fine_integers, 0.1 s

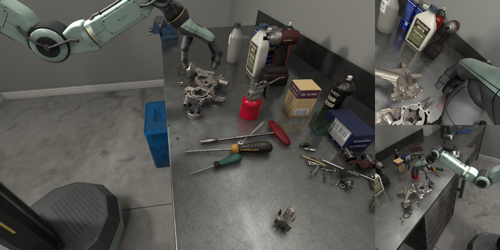R 652 -468 166, 0 0 -100, 75 -66 0, 79, tips 19 7 149, 28 105 150, 5 105 150, -16 105 146. Camera 72 -874 483, 58 47 -66, 61 -79 -3
65228,-46754,16570,-28587,-12994,57,7906,1950,715,14878,2751,10529,15035,468,10532,14999,-1611,10540,14559

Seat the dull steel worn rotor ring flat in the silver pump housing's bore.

done
